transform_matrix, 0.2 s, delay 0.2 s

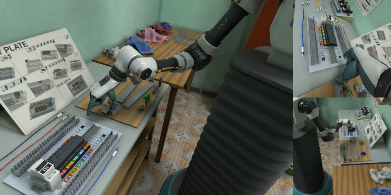R 461 -383 860, 0 -1 -100, 98 -19 0, 61, tips 15 -5 125, 15 99 125, 6 44 74, -10 40 65, -22 39 59. Base. Camera 707 122 1322, -55 -61 -57, -78 61 11
matrix: 0.185 0.983 0.000 0.461 0.983 -0.185 -0.014 -0.383 -0.013 0.003 -1.000 0.860; gripper: 0.061; thumb: 0.015 -0.005 0.125; index: 0.015 0.099 0.125; middle: 0.006 0.044 0.074; ring: -0.010 0.040 0.065; little: -0.022 0.039 0.059
base: 0.000 0.000 0.000

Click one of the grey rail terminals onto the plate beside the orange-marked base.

matrix: -0.293 0.956 -0.001 0.394 0.956 0.293 0.003 -0.413 0.003 0.000 -1.000 0.861; ring: -0.010 0.040 0.066
